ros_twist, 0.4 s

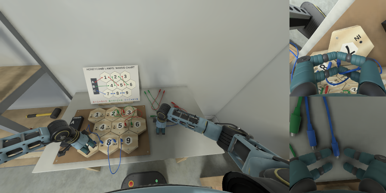R 423 -137 -7, 0 2 -100, -99 12 0, 24, tips 18 -20 109, 19 20 109, -19 20 109, -19 -20 109. L 322 292 72, 2 -14 -99, 69 71 -9, 0, tips 19 4 110, 19 -7 110, -19 -6 107, -19 7 109. Base. Head -5 48. Camera 130 -5 673, 67 -6 -74, -9 -100 0

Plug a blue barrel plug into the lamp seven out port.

right_twist: {linear: {x: 0.000, y: 0.001, z: 0.000}, angular: {x: 0.00, y: 0.00, z: 0.00}}
right_gripper: {position: 0.027}
right_thumb: {thumb_x: 0.000, thumb_y: 0.000, thumb_z: 0.000}
right_index: {index_x: 0.000, index_y: 0.000, index_z: 0.000}
right_middle: {middle_x: 0.000, middle_y: 0.000, middle_z: 0.000}
right_ring: {ring_x: 0.000, ring_y: 0.000, ring_z: 0.000}
left_twist: {linear: {x: -0.001, y: 0.000, z: 0.049}, angular: {x: 0.00, y: 0.00, z: 0.00}}
left_gripper: {position: 0.000}
left_thumb: {thumb_x: 0.000, thumb_y: 0.000, thumb_z: 0.000}
left_index: {index_x: 0.000, index_y: 0.000, index_z: 0.000}
left_middle: {middle_x: 0.000, middle_y: 0.000, middle_z: 0.000}
left_ring: {ring_x: 0.000, ring_y: -0.002, ring_z: -0.003}
cmd_vel: {linear: {x: 0.000, y: 0.000}, angular: {z: 0.000}}
head: {pan: 0.00, tilt: 0.00}
